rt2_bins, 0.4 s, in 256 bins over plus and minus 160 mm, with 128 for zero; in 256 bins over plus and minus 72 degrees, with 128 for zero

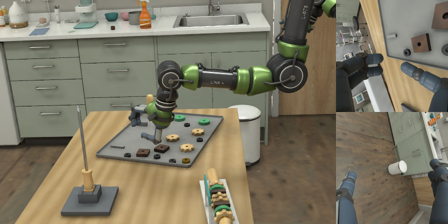R 496 -230 240, 83 -12 -54, 38 -58 72, 126, tips 0 -75 146, 12 74 147, -12 74 147. L 441 588 97, 76 19 -62, -62 -8 -78, 27, tips 0 23 129, 12 -22 131, -12 -22 131. Base. Camera -695 1393 675, 72 -59 -35, -65 -76 -6

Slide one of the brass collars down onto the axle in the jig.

0 128 128 128 128 128 128 0 128 128 128 128 128 128 128 128 128 143 106 126 134 148 108 199 128 128 128 128 128 128 128 128 128 128 128 128
